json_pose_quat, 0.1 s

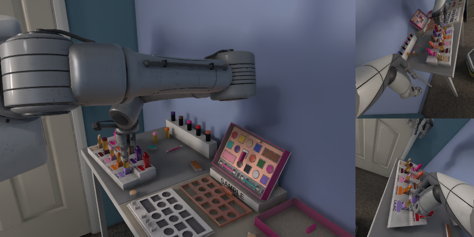R 439 103 89, 0 0 -100, 56 83 0, 5, tips 16 36 134, 17 66 135, 7 48 74, -11 43 65. L 524 501 161, 0 0 -100, -56 83 0, 14, tips 15 -29 135, 17 -73 135, 7 -47 80, -11 -43 71. Camera -79 -683 614, 64 66 -39, 71 -71 -3
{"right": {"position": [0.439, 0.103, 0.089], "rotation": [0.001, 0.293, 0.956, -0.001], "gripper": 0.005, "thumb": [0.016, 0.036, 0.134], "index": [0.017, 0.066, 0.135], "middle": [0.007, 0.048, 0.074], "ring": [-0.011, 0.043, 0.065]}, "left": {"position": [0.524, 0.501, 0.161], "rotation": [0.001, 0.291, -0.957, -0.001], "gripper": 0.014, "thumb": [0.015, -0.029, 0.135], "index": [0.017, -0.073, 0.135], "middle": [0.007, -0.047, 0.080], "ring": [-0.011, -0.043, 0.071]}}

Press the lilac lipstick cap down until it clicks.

{"right": {"position": [0.440, 0.103, 0.088], "rotation": [0.000, 0.291, 0.957, -0.001], "gripper": 0.000, "thumb": [0.017, 0.042, 0.132], "index": [0.018, 0.059, 0.133], "middle": [0.007, 0.048, 0.073], "ring": [-0.011, 0.044, 0.064]}, "left": {"index": [0.016, -0.073, 0.135]}}
